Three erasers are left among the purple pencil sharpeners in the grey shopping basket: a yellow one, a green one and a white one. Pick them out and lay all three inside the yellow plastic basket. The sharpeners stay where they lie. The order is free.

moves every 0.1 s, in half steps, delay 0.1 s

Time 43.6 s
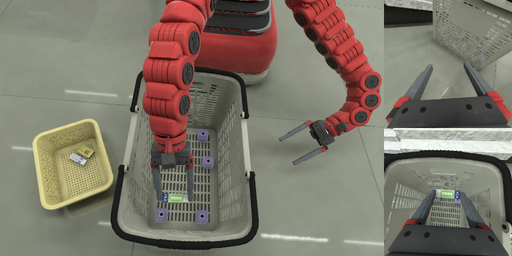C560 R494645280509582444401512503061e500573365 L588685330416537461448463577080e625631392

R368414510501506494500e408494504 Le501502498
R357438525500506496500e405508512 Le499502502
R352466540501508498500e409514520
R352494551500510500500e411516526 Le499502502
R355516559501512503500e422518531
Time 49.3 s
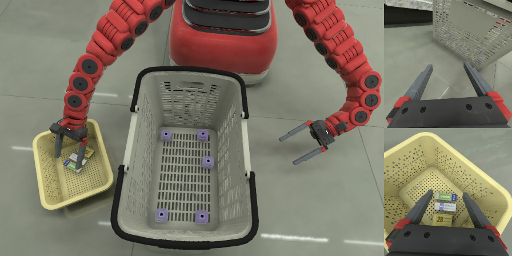C560 R401699323471577443410499545076e451617387 L588684330416537461448463577080e625632392

R529376522527500484500e473314468
R531390523530500483500e471334476
R527412523526498486500 L500498500
R516432523521500488500
R507458519515500491500
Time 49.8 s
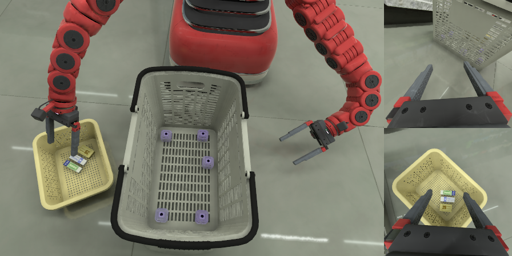C560 R406677326477586455411500545079e448586382 L588684330416537461448463577080e625632392

L500498500
R500490504505500498500
hold
R502496501
hold
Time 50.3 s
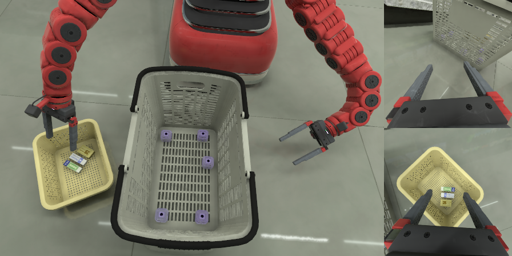C560 R406674328480589460411500545079e449581382 L588684330416537461448463577080e625632392

L499496502
R500498500
hold
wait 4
L500498500
hold
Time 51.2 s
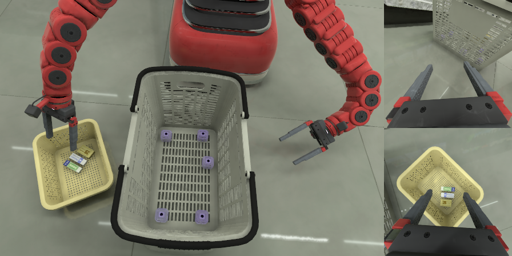C560 R406674328480589460411500545079e449581382 L588684330416538461448463577080e625632393

hold
hold
hold
hold
hold
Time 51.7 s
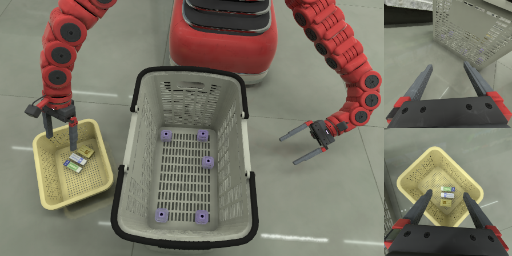C560 R406674328480589460411500545079e449581382 L588684330416538461448463577080e625632392

hold
hold
hold
hold
hold
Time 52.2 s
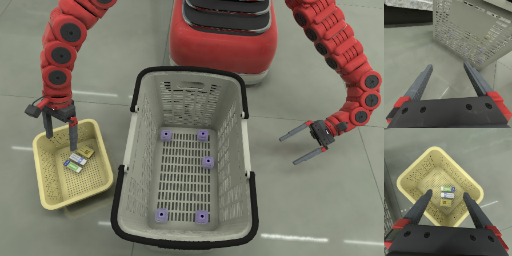C560 R406674328480589460411500545079e449581382 L588684330416538461448463577080e625632392

done
